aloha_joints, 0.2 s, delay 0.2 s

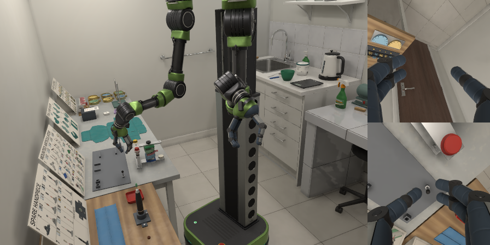R joints -9 8 84 -33 -78 -112, 536 -195 947, -6 6 -100, -56 83 8, 20, tips 0 -19 145, 12 18 146, -12 18 146. L joints 36 -4 134 -45 -78 -108, 389 562 1228, 41 46 -79, -38 87 31, 67, tips 0 42 145, 12 -42 147, -12 -41 147. Torso joints 827. Base. Camera 1051 1188 1705, -51 -76 -40, -81 58 -8
[0.633, -0.069, 2.336, -0.782, -1.368, -1.886, 0.53, 0.000, 0.042, 0.145, 0.012, -0.042, 0.147, -0.012, -0.041, 0.147, -0.164, 0.139, 1.464, -0.572, -1.365, -1.952, 0.16, 0.000, -0.019, 0.145, 0.012, 0.018, 0.146, -0.012, 0.018, 0.146, 0.827, 0.000, 0.000, 0.000]

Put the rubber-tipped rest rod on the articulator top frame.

[0.636, -0.072, 2.339, -0.779, -1.367, -1.887, 0.53, 0.000, 0.042, 0.145, 0.012, -0.042, 0.147, -0.012, -0.042, 0.147, -0.190, 0.348, 0.978, -0.580, -1.127, -1.813, 0.17, 0.000, -0.019, 0.145, 0.012, 0.018, 0.146, -0.012, 0.019, 0.147, 0.827, 0.000, 0.000, 0.000]
